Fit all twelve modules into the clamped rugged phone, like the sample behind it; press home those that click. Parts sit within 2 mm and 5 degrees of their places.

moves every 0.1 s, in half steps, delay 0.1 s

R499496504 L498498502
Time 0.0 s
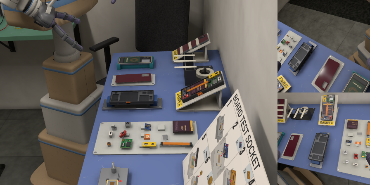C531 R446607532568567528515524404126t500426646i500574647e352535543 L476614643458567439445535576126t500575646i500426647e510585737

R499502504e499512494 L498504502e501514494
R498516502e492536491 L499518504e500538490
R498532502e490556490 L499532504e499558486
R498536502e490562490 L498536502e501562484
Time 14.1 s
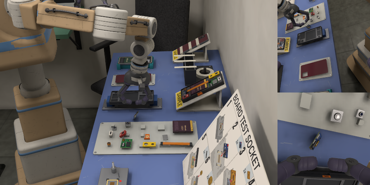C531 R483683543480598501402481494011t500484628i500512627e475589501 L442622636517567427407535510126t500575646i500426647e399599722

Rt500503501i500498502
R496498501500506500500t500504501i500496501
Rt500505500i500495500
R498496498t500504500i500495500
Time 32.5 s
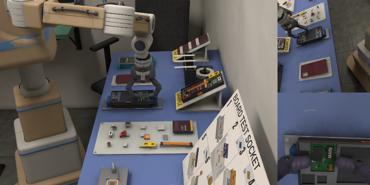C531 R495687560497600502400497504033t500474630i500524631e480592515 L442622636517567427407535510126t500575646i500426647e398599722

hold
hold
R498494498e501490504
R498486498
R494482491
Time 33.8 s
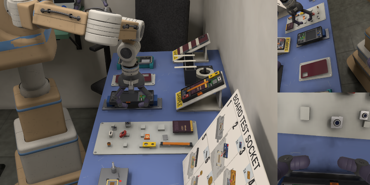C531 R484684536499600501400499501036t500473630i500526631e470588491 L442622636517567427407535510126t500575646i500426647e398599722

R480524459
R489520478
R495508493
R496500499
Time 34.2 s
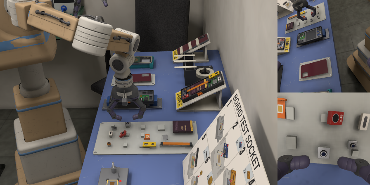C531 R480689526500600500400500500036t500473630i500526631e464590484 L442622636517567427407535510126t500575646i500426647e398599722

hold
hold
R498506502500498498500t500505500i500494499
R498516502
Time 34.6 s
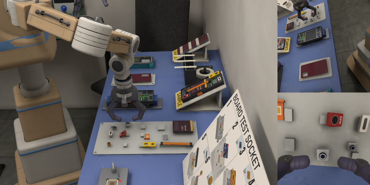C531 R479690526500600500400500500036t500473630i500526631e464591484 L442622636517567427407535510126t500575646i500426647e398599722

R498518502
R498514502t500502500i500496500
R498506500t500502500
Rt500502500
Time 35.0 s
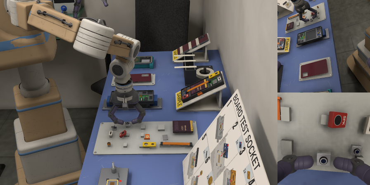C531 R480694527500600500400500500025t500478630i500520630e465592485 L442622636517567427407535510126t500575646i500426647e398599722

Rt500500499i500497499
Rt500499500i500499500
Rt500504500i500495500
hold
Rt500505500i500495500
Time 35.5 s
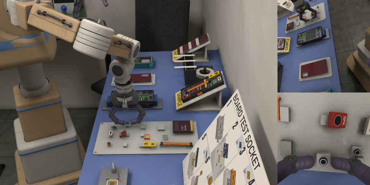C531 R479694526500600500400500500019t500481630i500516630e465593485 L442622636517567427407535510126t500575646i500426647e398599722

Rt500504500i500495500
Rt500500499i500498499
Rt500501498i500495497
hold
R498490500t500504498i500494497
